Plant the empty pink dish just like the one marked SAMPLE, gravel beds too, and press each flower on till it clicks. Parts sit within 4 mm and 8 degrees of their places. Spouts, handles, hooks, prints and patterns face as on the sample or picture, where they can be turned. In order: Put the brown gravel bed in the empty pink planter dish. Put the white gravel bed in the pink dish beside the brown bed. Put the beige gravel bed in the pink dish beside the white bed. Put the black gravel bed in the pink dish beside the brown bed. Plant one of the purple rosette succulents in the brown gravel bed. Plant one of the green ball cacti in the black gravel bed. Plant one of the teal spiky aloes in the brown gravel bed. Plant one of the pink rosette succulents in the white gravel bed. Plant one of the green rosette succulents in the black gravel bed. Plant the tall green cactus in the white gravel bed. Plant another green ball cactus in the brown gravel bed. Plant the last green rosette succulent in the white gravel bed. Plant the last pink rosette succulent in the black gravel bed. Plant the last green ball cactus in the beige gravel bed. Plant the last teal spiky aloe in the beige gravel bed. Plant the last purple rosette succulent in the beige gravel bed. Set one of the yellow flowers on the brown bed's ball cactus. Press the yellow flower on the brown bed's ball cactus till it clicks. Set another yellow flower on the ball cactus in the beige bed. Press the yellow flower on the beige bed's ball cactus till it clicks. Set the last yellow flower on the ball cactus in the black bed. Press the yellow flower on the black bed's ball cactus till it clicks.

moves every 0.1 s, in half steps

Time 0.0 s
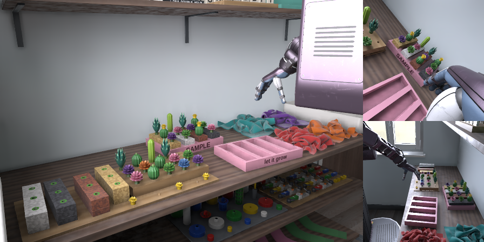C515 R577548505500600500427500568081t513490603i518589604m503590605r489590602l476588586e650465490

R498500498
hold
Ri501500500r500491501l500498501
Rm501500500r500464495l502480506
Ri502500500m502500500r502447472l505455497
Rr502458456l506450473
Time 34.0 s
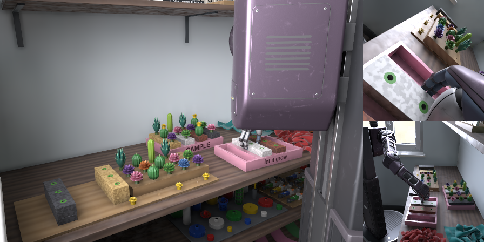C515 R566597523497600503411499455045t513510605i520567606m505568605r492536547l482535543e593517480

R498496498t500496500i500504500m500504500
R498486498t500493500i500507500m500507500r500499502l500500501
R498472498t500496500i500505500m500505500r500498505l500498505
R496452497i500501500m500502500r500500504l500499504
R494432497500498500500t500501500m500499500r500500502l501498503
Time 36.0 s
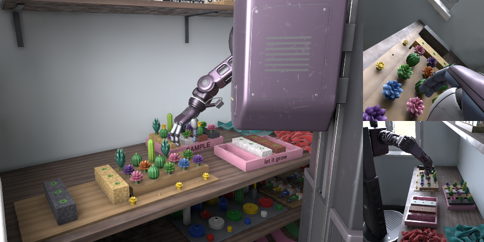C515 R500579487499600501413500450055t513505605i520573606m505573606r492534555l482532550e571494498

R398500442498498500500
R398500442
R400500445
R400502443500500500500
R400502445500498500500
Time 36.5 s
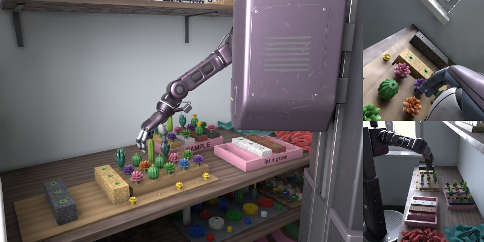C515 R474580473499600500414500449055t513505605i520573606m505573606r492534555l482532550e547501503

R400504445
R400506445e398532489
R405510448500500500500
R411518451500498500500
R432528460
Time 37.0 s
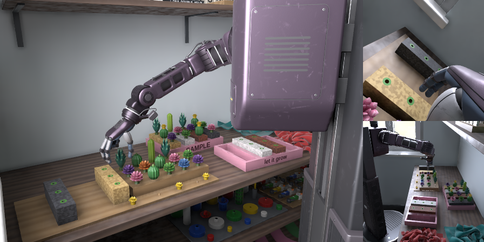C515 R449582459500600500415500448055t513505605i520573606m505573606r492534555l482532550e522510499

R456534474
R480526487
R495512493
hold
hold
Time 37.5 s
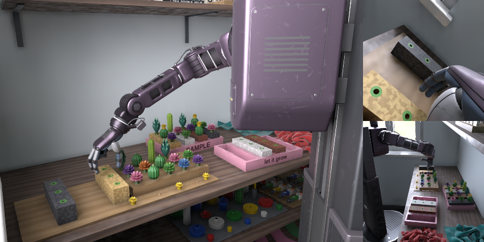C515 R443587456500600500415500448055t513505605i520573606m505573606r492534555l482532550e515514496

hold
hold
R502500498
R504500499
R504500499
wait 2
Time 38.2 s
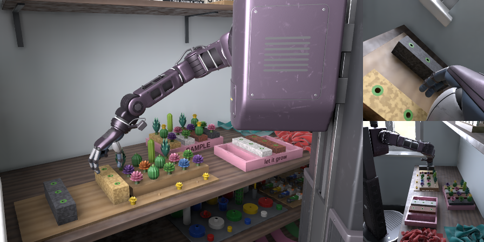C515 R443587456500600500415500448055t513505605i520573606m505573606r492534555l482532550e515514497

R502514498
R502526498
R501534496
R499534496
R497528495
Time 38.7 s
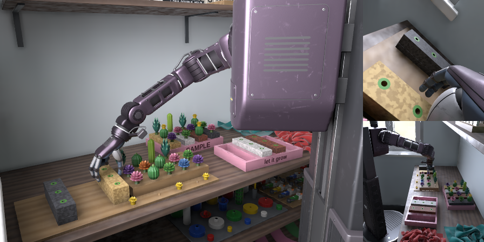C515 R443595456500600500415500447055t513505605i520573606m505573606r492534555l482532550e514517495

R497520495
hold
hold
Rt500501500
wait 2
Rt500511500i500490500m500495500
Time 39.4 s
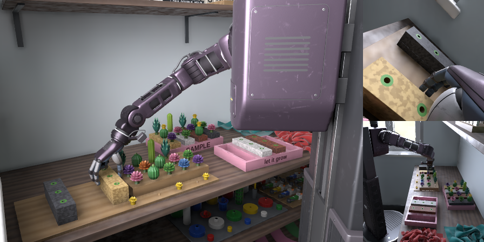C515 R443596455500600500415500447056t513505605i520573606m505573606r492534555l482532550e513518494

hold
Rt500499500i500496500m500495500
Rm500495500
Rt500500499m500499500
Rt501513499i499493499m500495499r500500499
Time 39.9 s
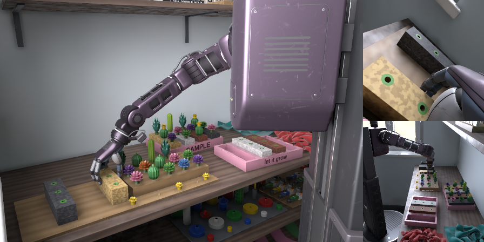C515 R443596455500600500415500447047t512508604i520566606m505567606r492534555l482532550e513518494

Rt502525496i499488498m500490497r500500497l500500498
Rt502531493i499485497m499486496l501500498
R500488498i499485497l501500498
R500468498t502531492i498482496m499484495r500500498l501501498
R500442498r500500498l500500498
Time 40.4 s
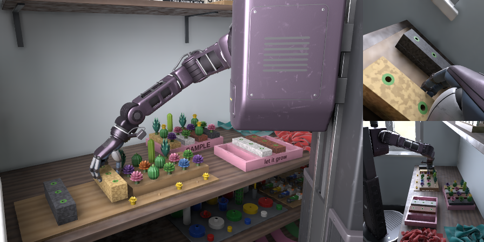C515 R443593456500600500415500447042t512511604i520565605m505566605r492534552l483533547e514517495

R502416498r500500498l500500498
R503396496
R504386499502500500500t502529493i499484497m500486496r500500498l500501498
R517390505t502527494i499485497m500487496
R541404519502502500500t502525495m500488497r499501498
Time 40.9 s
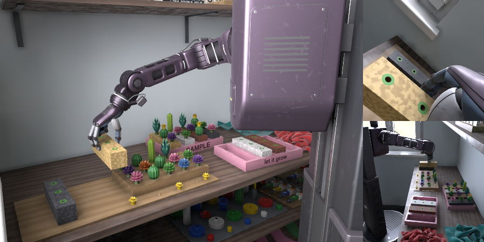C515 R445567457500600501415500448042t512510604i519565605m505565605r492534549l482534544e520508499

R569428534t502524495i499486497l500501499
R590454545m500489497
R599478551502502500500t501523496i499487498r500501499
R603496552l500501499
R603506552502502500500
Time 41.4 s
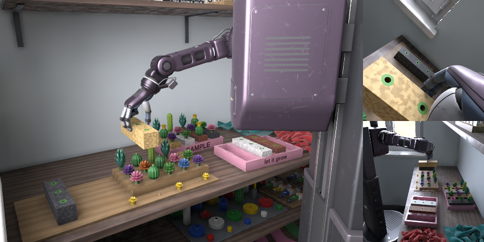C515 R468560469499600502414500449043t512510605i519565606m505565605r491536547l482535543e546500503

R603512552t502524495r500501499e612472486
R601512551502502500500t502526494i499486497m500488496e607476477
R599512551502502500500t502529493i499485496m500487496e600478470
R601512553502502500500t502531492i499483496m500486496e595482463
R601512553502502500500m499485496
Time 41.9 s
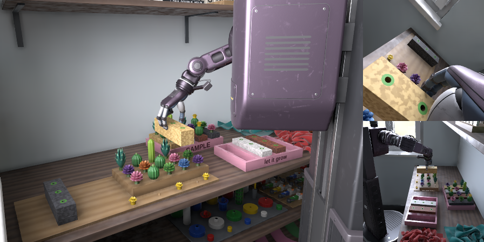C515 R494563484498600503413500451042t512510604i520565605m506565605r492536547l482535542e573493497

R599510551502502500500t503531492
R601510553502502500500t503530493i498484497m499486496
R599510553t503528493i499485497m500487496
R599512553504500501500t503526494i499486497m500488496
R599514551t502525495i499487498m500489497
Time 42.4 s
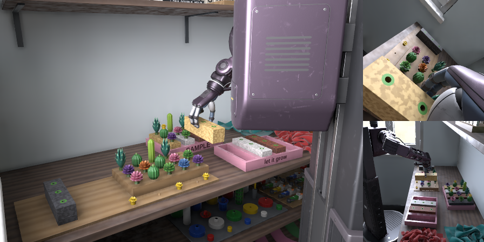C515 R520567498496600505412499452042t512510604i520565605m506565605r492536547l482535542e593494484

R599514551502502500500t502523496
R597520551i499488498m499490498
R595528550502502498500t502522496
R585542547
R572554540502500498500t502523496m500489497
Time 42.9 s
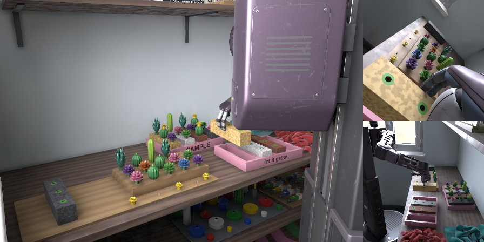C515 R545575511496600506411499454043t512510604i520565606m505565606r492536547l482535542e602501475

R552560529t502526495i498486498m500488497
R528558515502502498500t502527494i498486497m500488496
R510540504
R500518500i499486497
hold
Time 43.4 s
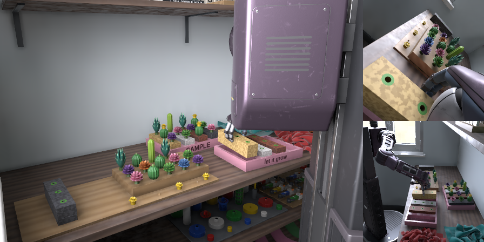C515 R550586515496600507411500454042t512510604i520565605m506565605r492536547l482535542e601510475

hold
hold
hold
hold
R496496497
R494496497
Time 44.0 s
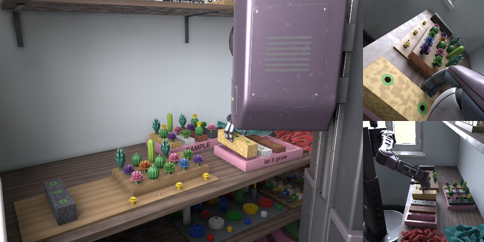C515 R550586515496600507411500454042t512510604i520565606m506565605r492536547l482535542e601510475

hold
hold
hold
R500500500
R502504500502500502500
R502506500502502502500
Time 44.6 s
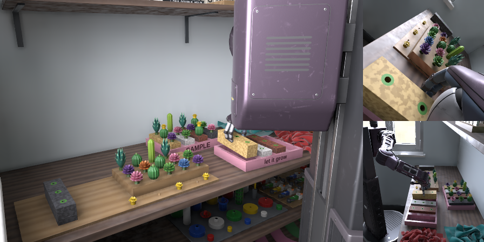C515 R550586515496600507411499454042t512510604i520565606m506565605r492536547l482535542e601510475

R502508500
R500508500
R498510500
R499508496
R501506492
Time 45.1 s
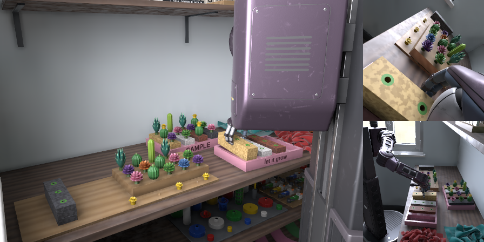C515 R551589515495600507411499455042t512510604i520565606m506565605r492536547l482535542e600512475

R502506490
R499506494498500500500
R498508498494500497500
R498510498492500497500
R498510498494500497500t504526494i499487497m499489497
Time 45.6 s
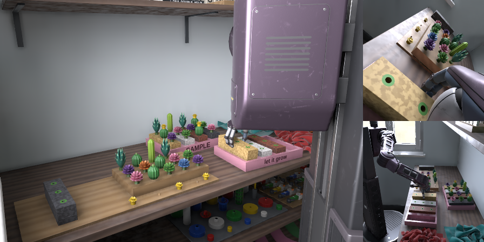C515 R551591515496600505410499455042t511510604i520564605m505565605r492536547l482535542e599514476

R498510498494498497500
R498510500494498497500
R496510501494500497500
R496508499
R498508498t503527494i499486497m500488497
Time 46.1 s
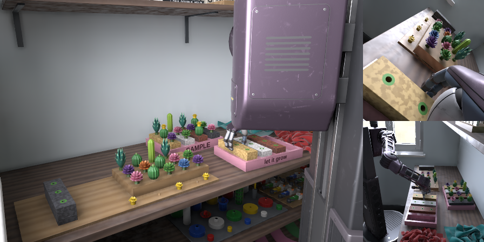C515 R551595515498600500411499455043t512510604i520565605m505565605r492536547l482535542e596516478

R498510498
R498508498
R498504498500500498500
hold
hold
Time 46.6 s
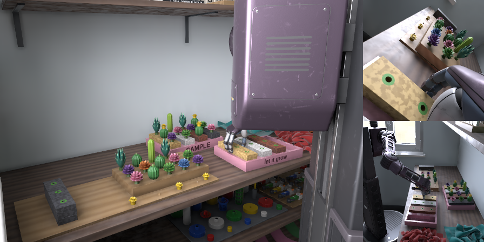C515 R550597515499600501411499455042t512510604i520565605m505565605r492536547l482535542e596517478

Rt502519497i499490498m500492498
Rt501505500i500497500m500498500
R498496498t500499500i500501500m500501500
R498494498t500497500i500503500m500503500
R498482498t500495500i500505500m500505500
R496466497t500495500i500507500m500507500r500500501l500499501
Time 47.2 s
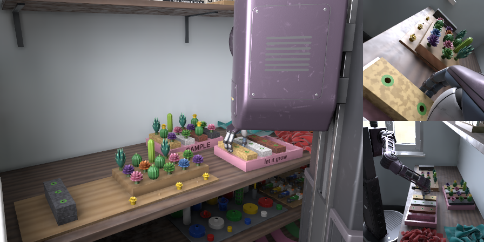C515 R551595515499600501411499455050t512506604i520569605m505569606r492536547l482535542e596516478

R489448494t500498500i500505500m500505500r500498505l500498504
R476436486i500502500m500502500r500499504l501497504
R447446467500498500500t501501500r500498505l501499505
R419466450r500499504
R402482443t500501500r500499504
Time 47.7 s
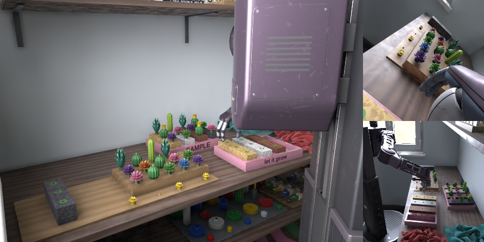C515 R541583509499600501411500454056t513505604i520573605m505573606r492534553l482533548e598507478

R398490440498498500500t500501500r500500502l500500501e470476534
R399494439l500500501e459478542
R397496438500496500500l500500501e450486544
R397498438e441490547
R399498439e429486551
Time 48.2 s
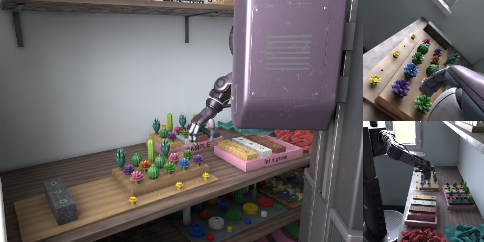C515 R515581494500600501412500452056t513505604i520573605m505573606r492534555l482533550e587502489

R399498439500498500500e418486551
R399496439e405490549
R399496439500496502500
R399498439
R399498437498498500500
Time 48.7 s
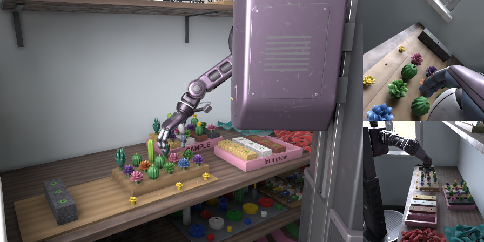C515 R489581479499600501413500450056t513505604i520573605m505573606r492534555l482533550e563500500

R399498437498498500500
R399498439500498500500
R401498439
R401498439500498500500
R399496439500498500500
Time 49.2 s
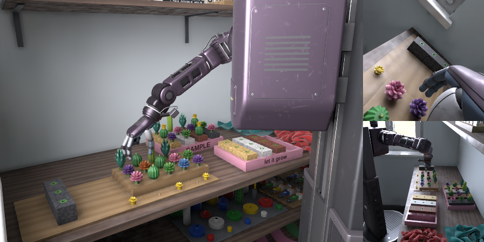C515 R464581463500600500415500448056t513505604i520573605m505573606r492534555l482533550e534503502

R399496439500498500500
R401498439e393506470
R401498439500498500500
R403498439
R403500439500498502500
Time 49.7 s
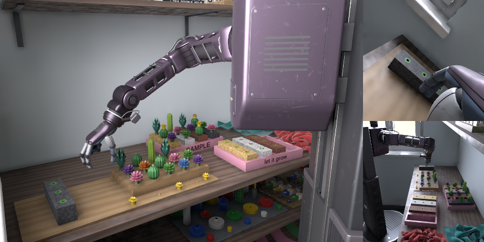C515 R438580447501600500416501446056t513505604i520573605m505573606r492534555l482533550e506506494

R403504439500498502500
R406512442
R415518447502498500500
R440528462502498502500e448522445
R462534475e466522458
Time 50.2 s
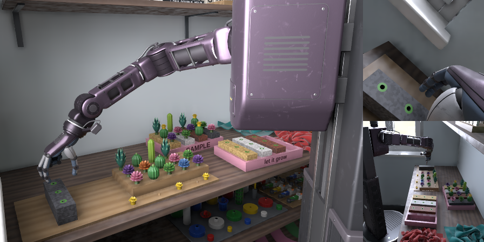C515 R416584433501600500417501445055t513505604i520573605m505573606r492534555l482533550e486511477

R483522491
R496508497
hold
hold
hold
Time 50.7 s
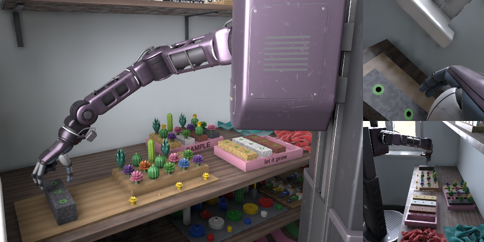C515 R413587432500600500417500445055t513505604i520573605m505573606r492534555l482533550e484513474

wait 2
R504500499
hold
R504498499
hold
R502498498
